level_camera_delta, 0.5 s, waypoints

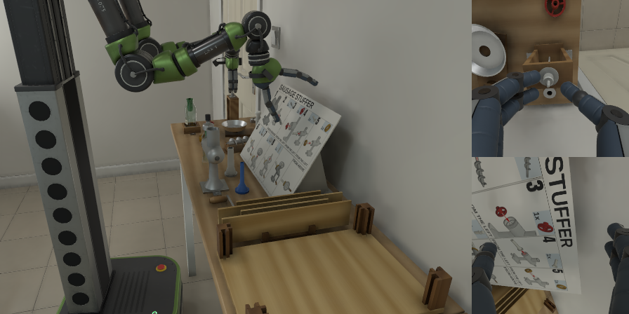R 165 280 1071, 72 69 6, 69 -72 6, 126, tips 0 -75 146, 12 74 147, -12 74 147. L -18 382 1664, 0 100 0, -8 0 100, 24, tips 0 21 145, 12 -20 146, -12 -20 146. Base. Camera 545, 0 40 92, 100 1 0

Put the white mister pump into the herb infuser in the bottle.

R500500500i500500500m500500500 L500518500500500500483t500490500i500509500m500507500
